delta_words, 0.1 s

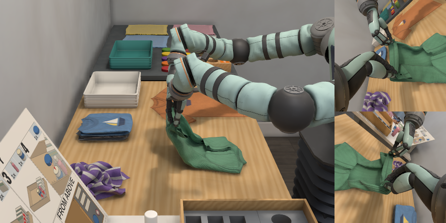R 25 517 1266, 1 100 0, -36 0 -93, 0, tips 13 37 102, 19 48 105, 4 48 105. L 26 517 1130, 1 100 0, 42 0 -91, 0, tips 8 -36 105, 18 -38 104, 3 -46 107. Base. Camera 662, 0 40 92, 100 0 0

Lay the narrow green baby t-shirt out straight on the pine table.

R left 16 down 8 near 3 cw 3t504527484i497478489m500489494 L left 16 down 9 near 2 ccw 2t510463478i497521487m501516491 B500500500
